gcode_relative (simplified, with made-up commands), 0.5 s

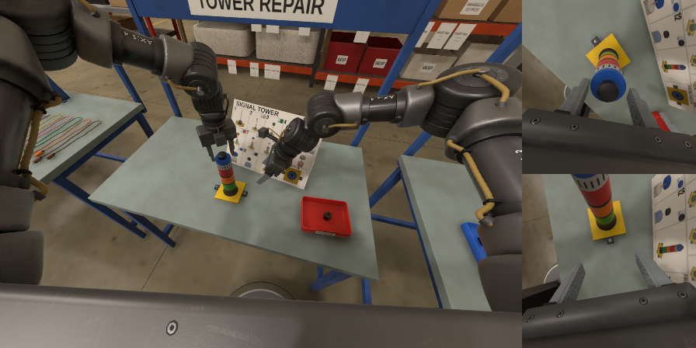R 521 15 189, 11 49 -87, 98 -21 0, 80. L 553 158 233, 0 0 -100, 46 -89 0, 60. Base. Camera 126 3 665, 62 3 -78, 5 -100 0

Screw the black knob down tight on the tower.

T2 G91 G1 X-0.5 Y0.9 Z19.9
